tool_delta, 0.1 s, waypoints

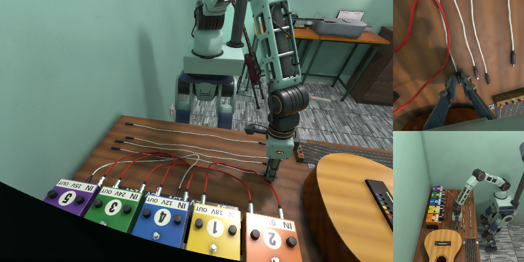R 256 519 351, 14 99 -4, 24 1 97, 18. Base. Camera 545, 1 69 73, 100 -1 0

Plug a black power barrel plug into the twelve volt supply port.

R500499504500500500482 B500500500
